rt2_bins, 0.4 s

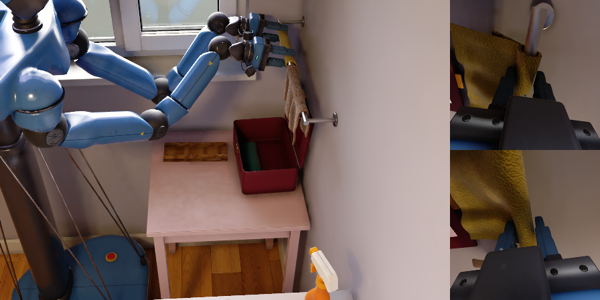R 774 152 500, 98 1 -19, 19 0 98, 32. L 773 307 501, 98 -1 -19, 19 0 98, 32. Base. Camera 495 -1392 1468, 4 75 -66, 100 -5 0

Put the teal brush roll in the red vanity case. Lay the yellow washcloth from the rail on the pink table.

0 128 128 128 128 128 128 207 128 128 128 128 128 128 207 128 128 128
